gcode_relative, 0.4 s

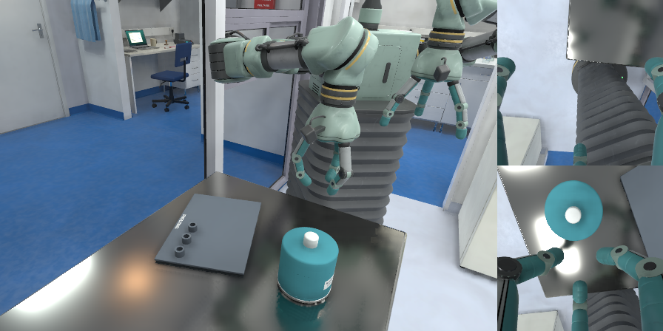R 554 -282 222, 3 -1 -100, -97 -26 -2, 41, tips 0 -29 147, 25 14 147, -25 14 146. L 450 -43 308, 0 0 -100, 0 -100 0, 142, tips 0 82 147, 71 -41 147, -71 -41 147. Base. Camera 1069 -500 517, -88 13 -45, 12 99 5

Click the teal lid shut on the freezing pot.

T1 G91 G1 X-0.8 Y0.7 Z0.9 A0.0 B0.0 C0.0 S41.6
T2 G91 G1 X0.4 Y-0.1 Z-0.2
